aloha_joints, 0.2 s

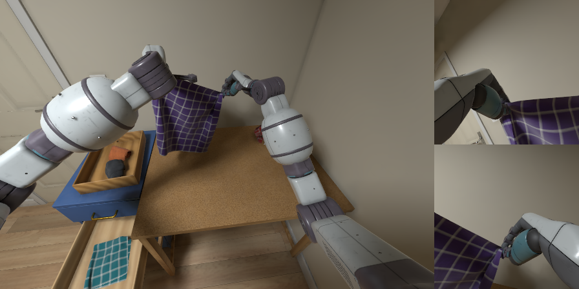R joints 55 18 -13 101 28 -58 29, 886 -137 1187, 51 46 -73, 84 -9 53, 0, tips 21 57 150, 30 68 153, 5 68 153. L joints 84 36 -57 115 -1 -90 65, 814 126 1299, 69 17 -70, -68 -17 -71, 0, tips 17 -50 154, 26 -62 154, 6 -63 155. Torso joints 524. Base. Head -7 41. Camera 166 -10 1506, 75 -9 -66, -12 -99 0
[1.459, 0.620, -0.997, 2.015, -0.016, -1.565, 1.137, 0.00, 0.017, -0.050, 0.154, 0.026, -0.062, 0.154, 0.006, -0.063, 0.155, 0.963, 0.321, -0.226, 1.754, 0.494, -1.016, 0.507, 0.00, 0.021, 0.057, 0.150, 0.030, 0.068, 0.153, 0.005, 0.068, 0.153, 0.524, 0.000, 0.000, 0.000, -0.120, 0.721]

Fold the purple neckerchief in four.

[1.470, 0.624, -0.988, 2.012, -0.010, -1.529, 1.123, 0.00, 0.024, -0.079, 0.142, 0.028, -0.044, 0.147, 0.007, -0.053, 0.150, 0.926, 0.273, -0.200, 1.763, 0.457, -1.022, 0.586, 0.00, 0.024, 0.071, 0.143, 0.029, 0.057, 0.149, 0.006, 0.063, 0.151, 0.524, 0.000, 0.000, 0.000, -0.120, 0.721]
